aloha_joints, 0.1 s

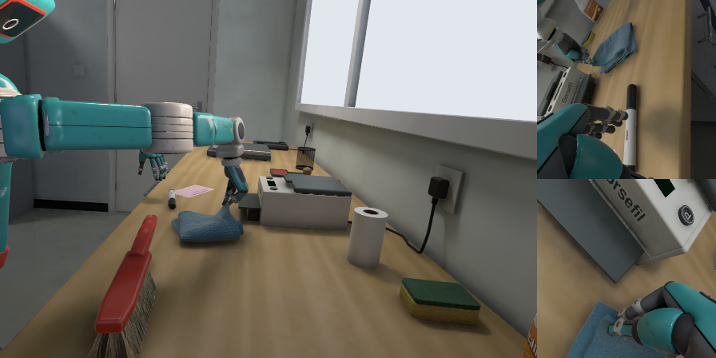R joints 98 23 -99 47 87 -83 77, 465 -153 53, -28 36 -89, 54 -71 -45, 0, tips 10 28 83, 11 34 83, 4 29 42, -7 28 37, -15 28 33. L joints 86 32 -73 52 111 -79 -69, 440 125 63, 0 0 -100, -9 100 0, 63, tips 10 8 81, 14 -68 82, 3 -70 83, -9 -70 81, -18 -67 68. Torso joints 324. Camera -61 -677 287, 77 60 -22, 63 -77 9
[1.492, 0.559, -1.280, 0.912, 1.932, -1.373, -1.203, 1.00, 0.010, 0.008, 0.081, 0.014, -0.068, 0.082, 0.003, -0.070, 0.083, -0.009, -0.070, 0.081, -0.018, -0.067, 0.068, 1.702, 0.403, -1.720, 0.828, 1.514, -1.445, 1.352, 0.00, 0.010, 0.028, 0.083, 0.011, 0.034, 0.083, 0.004, 0.029, 0.042, -0.007, 0.028, 0.037, -0.015, 0.028, 0.033, 0.324]

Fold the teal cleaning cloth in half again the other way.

[1.493, 0.559, -1.280, 0.912, 1.932, -1.373, -1.203, 1.00, 0.010, 0.007, 0.081, 0.014, -0.070, 0.082, 0.003, -0.070, 0.083, -0.008, -0.070, 0.080, -0.018, -0.067, 0.068, 1.689, 0.379, -1.718, 0.785, 1.512, -1.435, 1.335, 0.00, 0.012, 0.048, 0.074, 0.015, 0.017, 0.074, 0.004, 0.029, 0.042, -0.007, 0.028, 0.037, -0.014, 0.028, 0.033, 0.324]
